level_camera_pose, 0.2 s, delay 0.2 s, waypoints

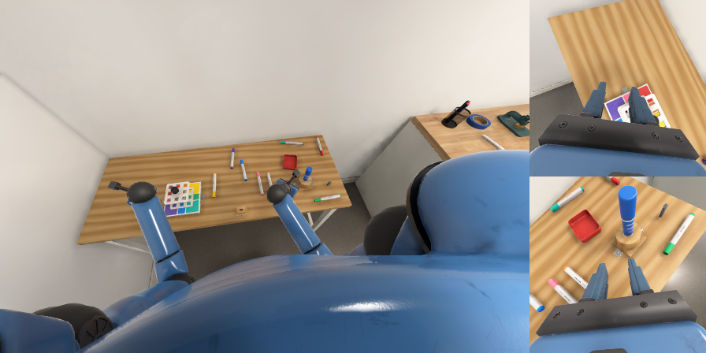R 129 756 405, 37 74 56, 83 0 -56, 37. L -516 686 308, -55 79 28, 42 -3 91, 42. Base. Camera 872, 0 86 52, 100 0 0
R532689351537574556583500444037 L371671327445579528542497591042 B500500500

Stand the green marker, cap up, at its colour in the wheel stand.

R553697347560576525538500407037 L365671322436571529542500591042
